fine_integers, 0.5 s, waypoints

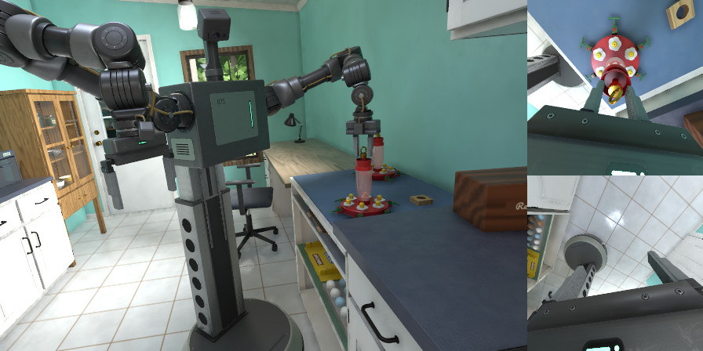R 316 -471 310, 0 0 -100, 0 -100 0, 110. L 463 305 241, 0 0 -100, 100 1 0, 38. Base. Camera 893 -768 481, -63 73 -25, 77 63 -10
31622,-47085,30961,-31413,-2,5,11000,46263,30462,24135,22143,22263,10,3769,0,0,0

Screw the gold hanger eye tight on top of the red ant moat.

31614,-47076,30965,-31414,-1,2,11000,46303,30474,24114,22186,22215,13,1369,-20,0,-1
